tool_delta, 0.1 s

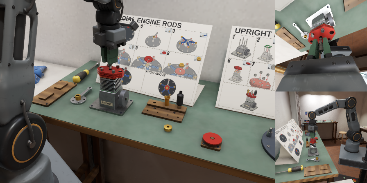R -86 307 786, 0 100 0, 77 0 -64, 15. Base. Camera 488, 1 48 88, 100 -2 0

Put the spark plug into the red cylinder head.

R500500503500500500495 B500500500
